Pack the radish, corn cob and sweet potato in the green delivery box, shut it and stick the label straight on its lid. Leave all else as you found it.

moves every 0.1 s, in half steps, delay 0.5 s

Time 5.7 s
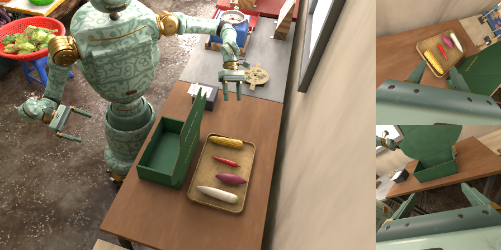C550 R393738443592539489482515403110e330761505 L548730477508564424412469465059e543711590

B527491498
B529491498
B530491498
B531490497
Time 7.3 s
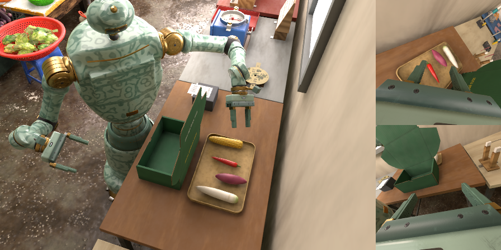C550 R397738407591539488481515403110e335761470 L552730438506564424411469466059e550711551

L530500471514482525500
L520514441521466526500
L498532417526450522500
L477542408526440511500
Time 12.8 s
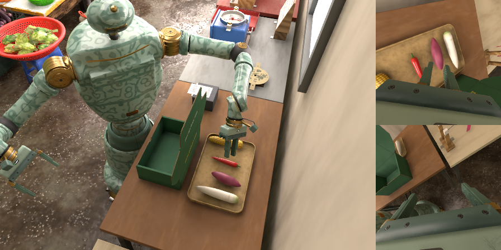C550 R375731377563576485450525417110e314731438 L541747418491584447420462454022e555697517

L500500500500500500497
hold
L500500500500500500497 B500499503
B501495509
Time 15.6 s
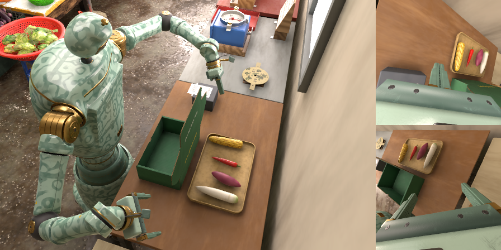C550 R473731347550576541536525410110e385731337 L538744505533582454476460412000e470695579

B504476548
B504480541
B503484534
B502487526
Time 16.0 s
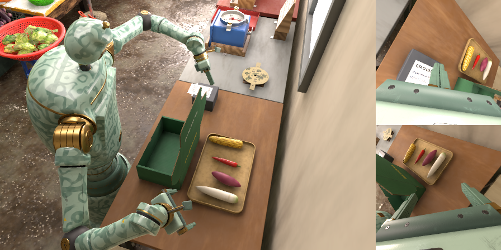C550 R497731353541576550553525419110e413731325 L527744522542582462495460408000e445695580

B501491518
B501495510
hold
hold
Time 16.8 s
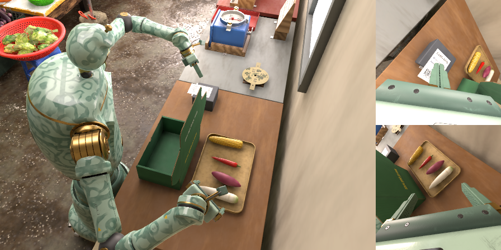C550 R516731363531576557567525430110e442731320 L515744534549582470512460409000e421695575

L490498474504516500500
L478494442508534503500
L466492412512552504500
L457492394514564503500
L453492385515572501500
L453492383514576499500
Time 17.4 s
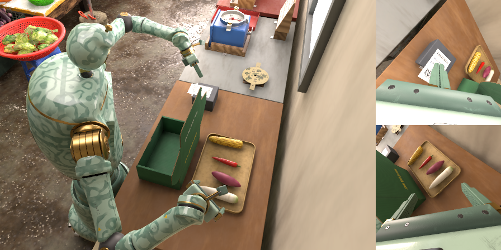C550 R516731363531576557567525430110e442731320 L515744534548582470512460409000e421695575

L453492383512576498500
L453494383509576495500e568484459
L456494382507574491500
L459496383505574490500
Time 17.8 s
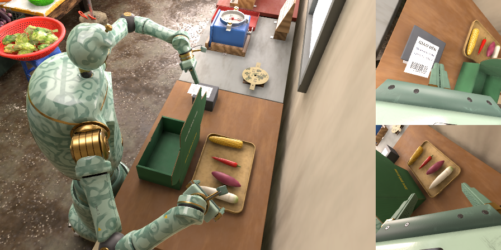C550 R516731363531576557567525430110e442731320 L509743517535586463480468407000e427694573

L463498382500572489500
L467500382498568488500
L471500380495566487500
L475500381492562486500
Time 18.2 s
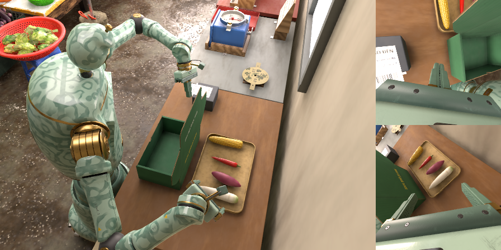C550 R516731363531576557567525430110e442731320 L499742492514590458432478430000e440692566

L482502382490558485500
L487504389488552485500
L491502411489540489500
L493502438493526492500
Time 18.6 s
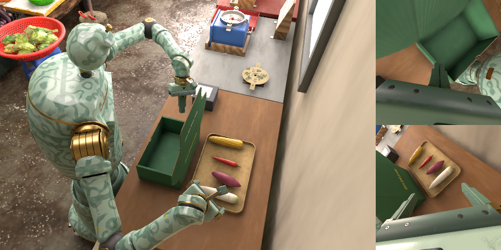C550 R516731363531576557567525430110e442731320 L491741467498590457404486475000e455691553

L497500469494512496500
hold
hold
hold
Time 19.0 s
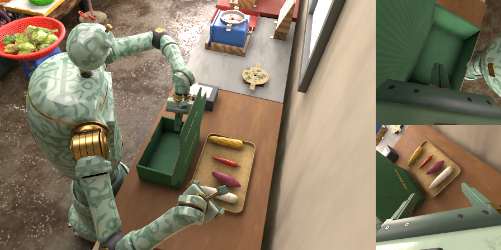C550 R516731363531576557567525430110e442731320 L487742442488589455402496519000e467692534

hold
L500500500
hold
L502500499
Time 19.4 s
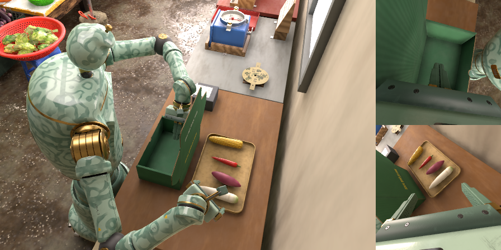C550 R516731363531576557567525430110e442732320 L486743434485587454405500531000e470694527

hold
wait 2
R498502494501506504495 L491500514497502497523
R502506493501514508500 L481500529493502494540
R508518514492530514500 L474500542490500491540
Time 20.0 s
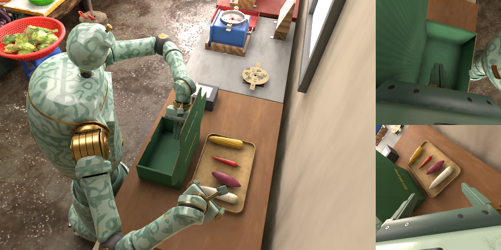C550 R516731363531576557567525430110e442732320 L486743434485587453405500531000e470694527

R516528537479544519495 L471502548489500489525
R520530550473552519500 L474502542491500493500
R518528553470552518495e556448495 L481502529494500496500
R518528551470550518500e571438500 L491500514
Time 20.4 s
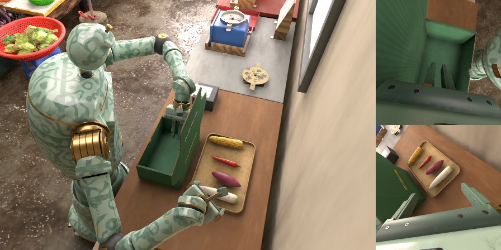C550 R516731362531576556565526428105e442732320 L485743435486587452405502532030e469694529

R516528547470550518495e587452524 L495500504
R514524548473546515500e588464539 L498500501500500500500
R512518547477540513495e584448538
R509516546478538515500e582430541
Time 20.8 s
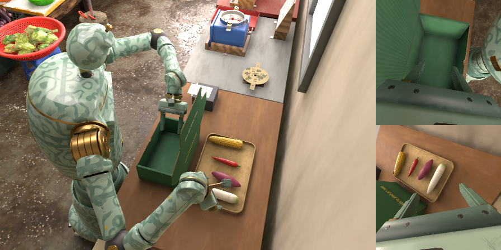C550 R519737370535588533535521409095e447730320 L480743444491584446405510531066e463697542

R507518547476540516495e584430555
R507518547475540514500e579440570
R506514538479534512495e560456567
R505508528485524510500e542470552
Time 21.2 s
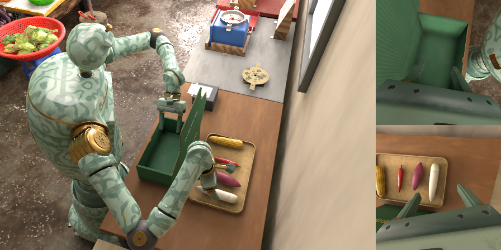C550 R523743381530595502500503400085e464719324 L479744445492584446406511531066e461697544

R501504514493512505495e520488529
R500502504498502501500e505500507
R497500499500498500495
hold
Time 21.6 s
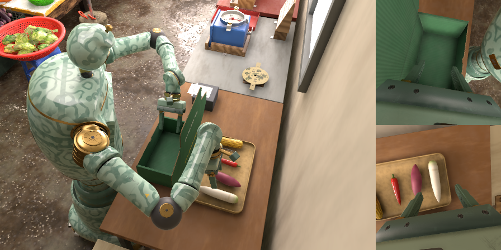C550 R525747390517596478472483406075e482705336 L479744445492584446406511531066e461697544

R498498501500500500495
hold
R499506498504500499500
R503526492509498496500e483520479
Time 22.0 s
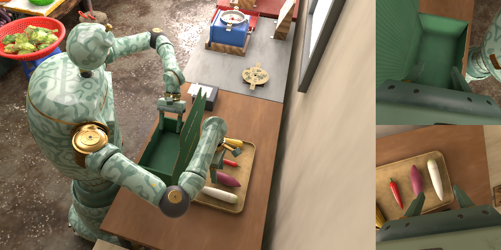C550 R525748393512595472465477409065e487701343 L479744445492584446406511531066e461697544

R507550484517496493500e471528464
R507572480524494491500e457532450
R509586479524496491500e453532452
R511586483519496493500
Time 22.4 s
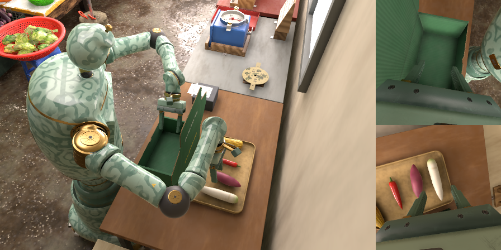C550 R525748393512595472465477409060e487702343 L479743445492584446406511531066e461697544

R511578489512498493500
R509562495
R507542497
R504522499
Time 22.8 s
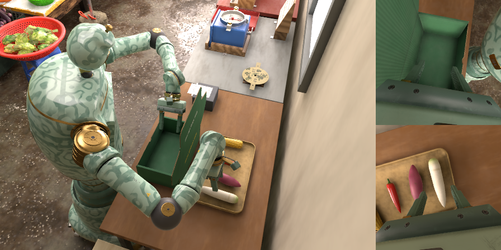C550 R527761390517598486467492406060e482707336 L479744445492584446406511531066e461697544

R500510500
hold
R500500500
R500500500500500500475
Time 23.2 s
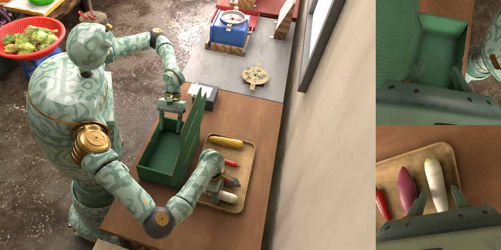C550 R529776388520598493468500405060e476714332 L479744445492584446406511531066e461697544

hold
hold
hold
hold
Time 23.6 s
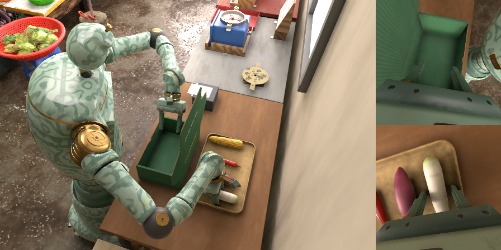C550 R529778388520598493468500405060e475716333 L479744445492584446406511531066e461697544

hold
hold
hold
R497496499
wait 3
R501498502500500500495
hold
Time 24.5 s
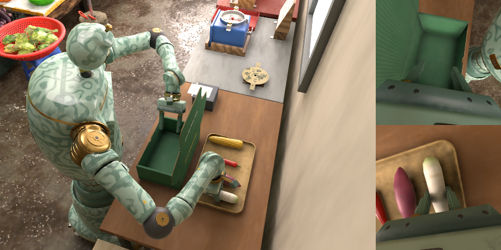C550 R529778388520598493468500405036e475716333 L479744445492584446406511531066e461697544

hold
hold
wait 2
R497474499 L509498522497502503500
R497448499500496500500 L521496548495502504500
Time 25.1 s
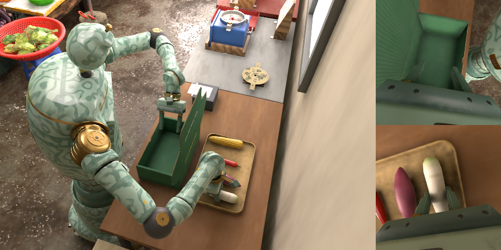C550 R529778388520598493468500405036e476716333 L479744445492584446406511531066e461697544

R494424496503482501500 L530496572493504505500
R488414492506466504500 L537496589491508504500
R483430483508450505500 L542498597491510504500
R479454478511436506500 L544500601491512504500
R475458473511428506500 L546502602494516502500
R471448470511426502500 L548504602497520499500
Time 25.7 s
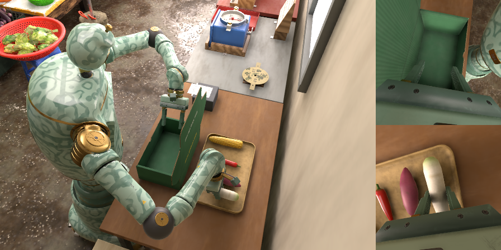C550 R529771388520598494471500404036e476713332 L482743452489582444406510532066e459698547

R468432467513430499500 L552506600504524499500
R468426467513436499500 L554508599509526501500
R474438472511450500500 L557510596513528501500
R481458479508464499500 L554510589518528502500
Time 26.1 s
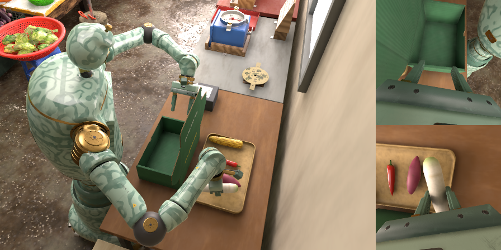C550 R525758384515598508510506401036e471705325 L491743473482578440408509539066e450699557

R490478491504482499500 L544506569518524502500
R495492498502494499500 L531504548515518501500
L516502526511510500500
L505500509
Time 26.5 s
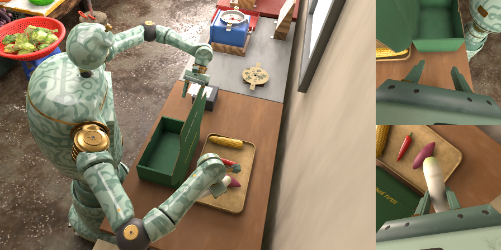C550 R519744377508597523556514418036e461698316 L502744495471579445416507554066e452695556

hold
hold
hold
hold
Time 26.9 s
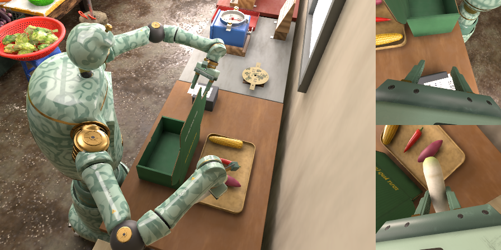C550 R517741375506596526565516426036e458695314 L511745508463583458425500567066e460690545

hold
L497498499
hold
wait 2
B500503494
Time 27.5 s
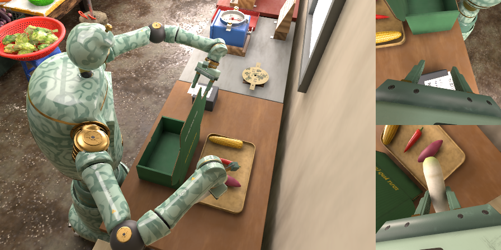C550 R517741375506596526565516426036e458695314 L511745508463584460426499567066e461689544

B501508484
B502513472
B503518461
B504523450
B505527441
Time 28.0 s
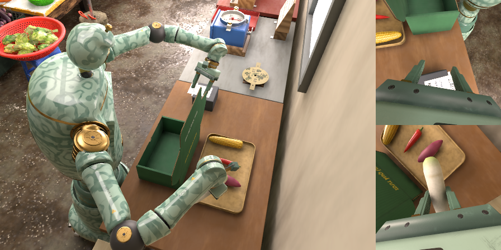C550 R517741375506596526565516426036e458695314 L511745508463584460426499567066e461689544

B506530434
B506533428
B507535424
B507536422
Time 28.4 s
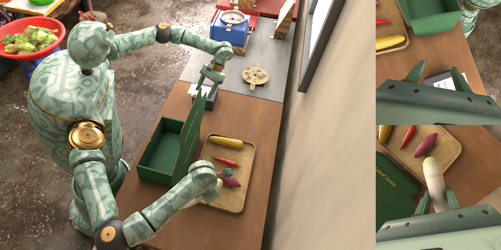C550 R510741369508596526558516420036e448695314 L517745502459584464432499574066e469689543

B507536421
B507535422
B507534425
B507532429
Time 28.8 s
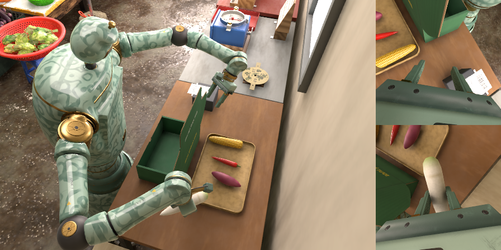C550 R494741359513596524540516410036e424695318 L528745488452584473449499586066e488689538

B506529436
B504526444
B503522453
R498498501 B503517463
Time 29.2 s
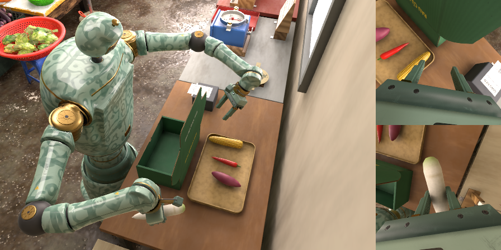C550 R474741352519596520518516403036e395695328 L536745470447584484470499595066e509689528

B502512475
L500500500 B501506487
hold
hold
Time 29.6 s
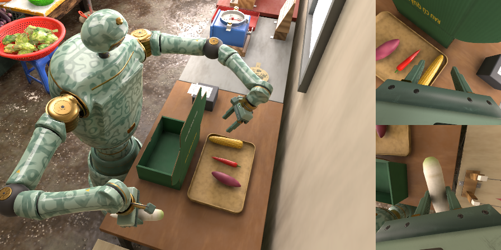C550 R457741350522596516500516401036e374695341 L540745454445584494488499599066e524689515

hold
hold
R509500529496480500500
R519502559490460502500
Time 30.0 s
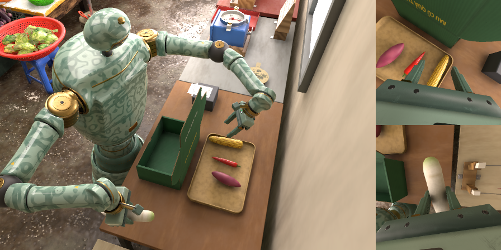C550 R451741350523596515494516402036e366696348 L540745449445584498495499600066e530689509

R528504588486440501500
R534504609487428501500
R536506619489426500500
R536506621490430497500
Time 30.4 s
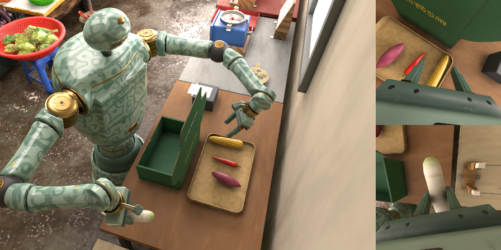C550 R451741350523596515495516401036e366696348 L540745449445584498494499600066e530689509

R537506623492434497500
R537506623495440498500
R541508622497448497500
R543508621500454496500
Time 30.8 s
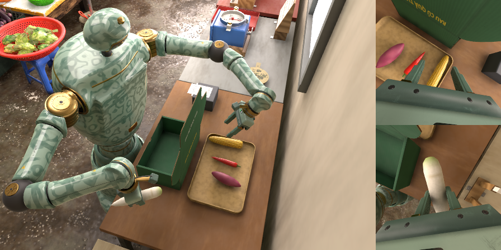C550 R457742370515598514541507409036e377698346 L540745449445584498494499600066e530689509

R546508619501460497500
R552506617502466499500
R557506613504474499500
R558506604505482496500
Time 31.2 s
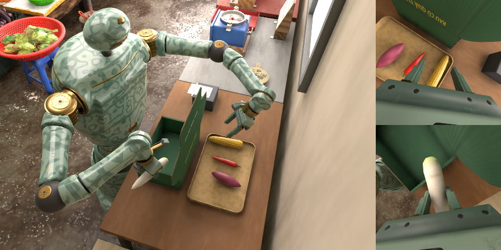C550 R465744396510598514578501437036e398701346 L540745449445584498494499600066e530689509

R547504583503490497500
R535502557504496499500
R520500529
R505498509
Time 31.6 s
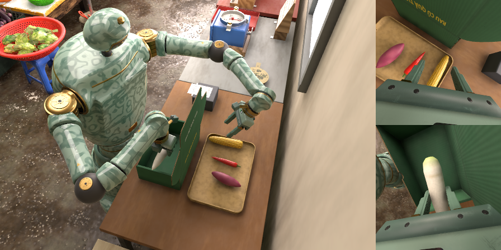C550 R476746421506598517593500462036e424703355 L540745449445584498495499600066e530689509

hold
R499498498500500500500
R500498500
R500502500
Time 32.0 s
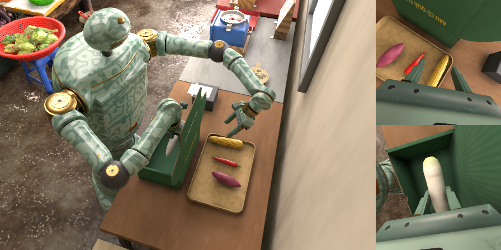C550 R485747437506598519595500470036e440704366 L540745449445584498494499600066e530689509

R498520501
R498542501
R500568500
R499586498e485554506
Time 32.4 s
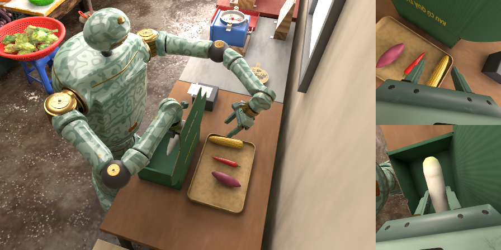C550 R485747437506598520595500469036e441704367 L540745449445584498494499600066e530689509

R499590498e484558508
R499586498
R499568498
R500546500
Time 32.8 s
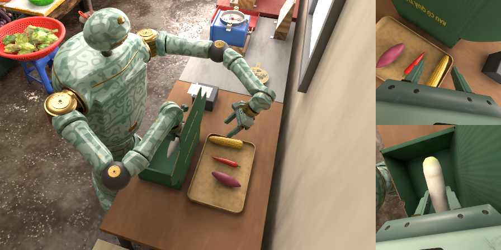C550 R485753438506598520595500469036e440707367 L540745449445584498494499600066e530689509

R498524501
R498510501497500499512
R500502500
R500500500500500500500
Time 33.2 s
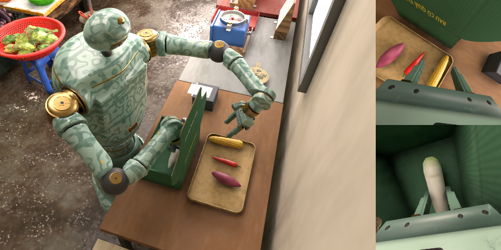C550 R485772437506598520595500469036e437718369 L540745449445584498494499600066e530689509

hold
hold
hold
R498472501 L503500501503508492500
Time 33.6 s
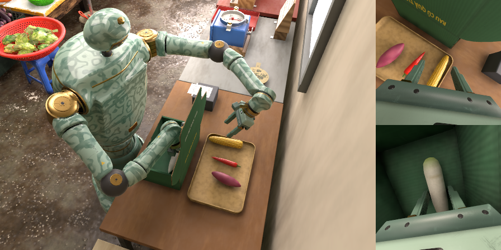C550 R485777437507598519595500469048e436722370 L540745449445584498494499600066e530689509

R496442501 L506502504506518483495
R487414499504498499500 L508502505511526474500
R473402496509496496500 L510502505513530467497
R445412485521494494500 L515502501514532464500
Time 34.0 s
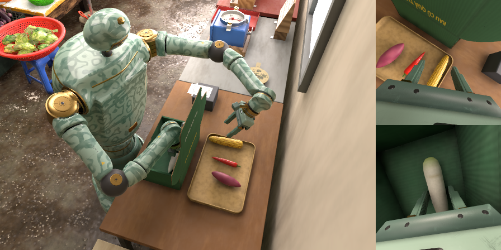C550 R485778437506598519595500469048e436722370 L540745449445584498494499600066e530689509

R415434475531492490503e396514435 L518504497515530466500
R399458466536490488500 L521504492513522473500
R393472462538488487505 L520504490509516479500
R395480455538488487500 L514502492
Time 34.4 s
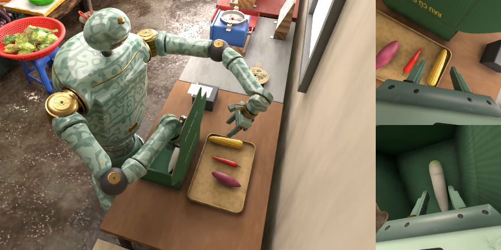C550 R483764437507597521595499470048e437716368 L542746449458590510508493599057e530686506

R403486443536488488506
R430490424528490489500 L501500502502500499500
R466494406518494491504 L499500503
R514500398503498497500
